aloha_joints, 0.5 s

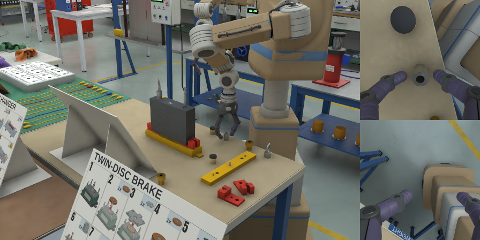R joints 106 54 -126 123 -66 -4 -25, 303 -348 946, 0 0 -100, -100 0 0, 64, tips 0 -19 146, 0 62 147. L joints 81 1 -128 114 -58 -24 -128, 211 118 825, 0 0 -100, -84 -54 0, 37, tips 0 27 146, 0 -27 147. Torso joints 587. Base. Camera 324 1530 1510, 5 -91 -40, -100 -5 -1
[1.410, 0.015, -2.237, 1.989, -1.004, -0.418, -2.230, 0.29, 0.000, 0.027, 0.146, 0.000, -0.027, 0.147, 1.851, 0.947, -2.192, 2.143, -1.152, -0.074, -0.439, 0.51, 0.000, -0.019, 0.146, 0.000, 0.062, 0.147, 0.587, 0.000, 0.000, 0.000]

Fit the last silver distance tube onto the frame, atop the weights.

[1.409, 0.014, -2.237, 1.989, -1.004, -0.418, -2.230, 0.19, 0.000, 0.020, 0.146, 0.000, -0.018, 0.147, 1.851, 0.947, -2.192, 2.143, -1.151, -0.074, -0.440, 0.51, 0.000, -0.019, 0.146, 0.000, 0.062, 0.147, 0.587, 0.000, 0.000, 0.000]
